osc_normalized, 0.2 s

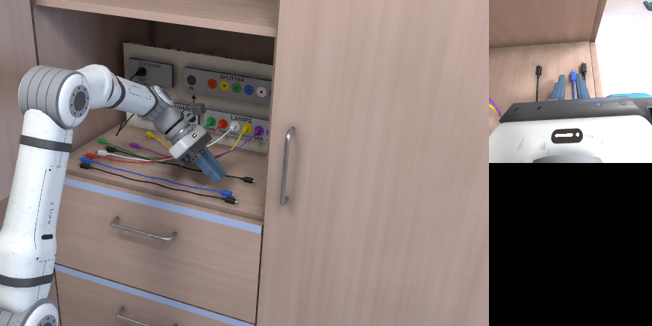R 580 -155 47, 2 -74 -67, -100 -2 0, 20. Base. Camera -530 -619 655, 85 31 -43, 36 -93 5

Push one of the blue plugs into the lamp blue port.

[-0.018, -0.009, -0.005, 0.001, 0.000, -0.038, 0.64, 0.000, 0.000, 0.000]
